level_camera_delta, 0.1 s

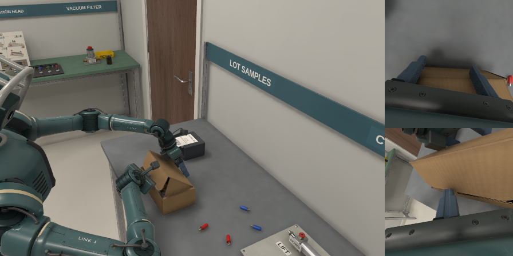R -157 752 936, 15 54 83, 77 47 -44, 0. L -27 794 1037, 40 91 -3, 38 -20 -90, 88. Base. Camera 864, 1 50 87, 100 -2 0

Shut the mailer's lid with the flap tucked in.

R509507505500501499500 L500501499504500490500 B500500500
